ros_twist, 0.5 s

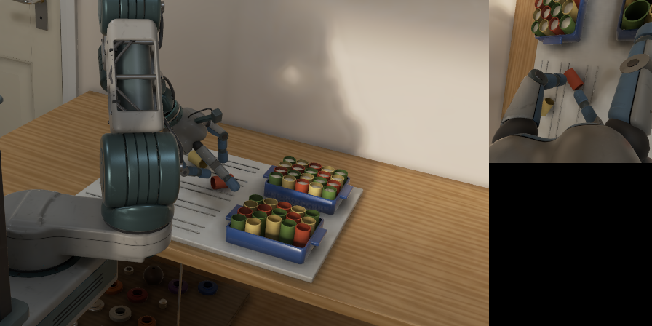R 545 -104 74, 48 -42 -77, -58 51 -64, 26, tips 0 -23 158, 124 0 138, 0 23 158, -124 0 138. Base. Camera -736 -620 764, 85 29 -44, 37 -93 9

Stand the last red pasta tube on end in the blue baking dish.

twist: {linear: {x: 0.004, y: -0.004, z: -0.039}, angular: {x: 0.00, y: 0.00, z: 0.00}}
gripper: {position: 0.026}
thumb: {thumb_x: 0.000, thumb_y: 0.000, thumb_z: 0.000}
index: {index_x: 0.000, index_y: 0.000, index_z: 0.000}
middle: {middle_x: 0.000, middle_y: 0.000, middle_z: 0.000}
ring: {ring_x: 0.000, ring_y: 0.000, ring_z: 0.000}
cmd_vel: {linear: {x: 0.000, y: 0.000}, angular: {z: 0.000}}
